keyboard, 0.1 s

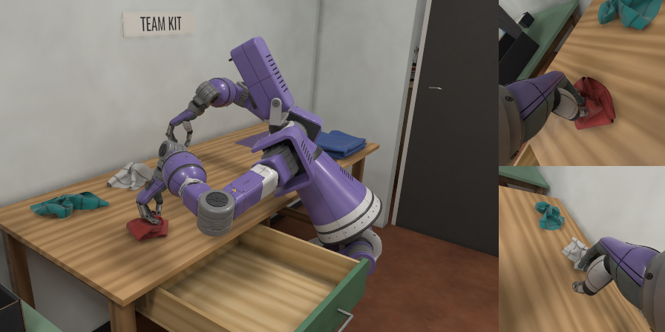R -251 507 1595, 0 100 0, -100 0 9, 31, tips 15 24 124, 21 70 125, 4 70 125, -12 70 122. L -280 640 1232, 20 98 7, 90 -21 37, 0, tips 15 -39 125, 21 -52 126, 4 -50 125, -13 -47 122. Base. Camera 1491, 1 35 94, 100 -3 0

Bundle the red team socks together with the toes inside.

L> d1 f1 w4 q1 l1
